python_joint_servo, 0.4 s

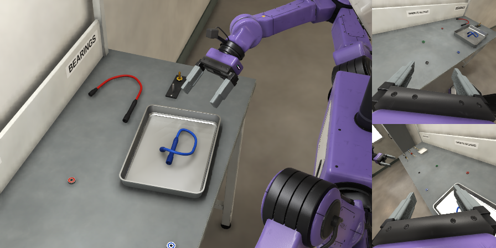R joints 142 80 48 133 116 40 -28, 445 -126 1144, 37 79 -50, 85 -50 -16, 94. L joints 157 24 -65 111 94 -101 60, 355 500 1066, 63 -57 -53, -69 -72 -4, 94. Torso joints 776. Base. Camera 230 862 1985, 18 -71 -68, -96 -27 2
right.servo_j([2.475, 1.400, 0.830, 2.321, 2.016, 0.692, -0.484])
right.gripper.move(0.094)
left.servo_j([2.741, 0.425, -1.141, 1.943, 1.649, -1.757, 1.048])
left.gripper.move(0.094)
torso.move(0.776)
base.move(0.000, 0.000, 0.000)

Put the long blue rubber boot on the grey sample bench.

right.servo_j([2.478, 1.408, 0.829, 2.324, 2.012, 0.697, -0.485])
left.servo_j([2.741, 0.422, -1.137, 1.945, 1.650, -1.753, 1.048])
base.move(0.000, 0.000, -0.002)
